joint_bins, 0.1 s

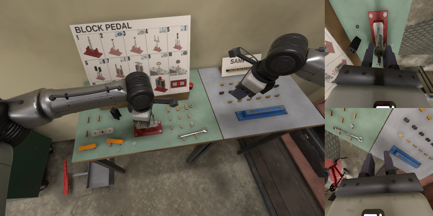R joints 98 66 -92 114 94 -83 7, 482 -318 203, 13 12 -98, 67 -74 0, 26. L joints 88 21 -94 104 87 -86 -21, 471 19 118, 0 0 -100, -97 25 -1, 28. Torso joints 272. Base. Head -8 60. Camera 226 -10 604, 49 -7 -87, -14 -99 0

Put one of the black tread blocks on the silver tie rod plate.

128 128 128 128 128 128 128 70 129 128 128 128 129 127 128 101 128 128 128 128 128 128
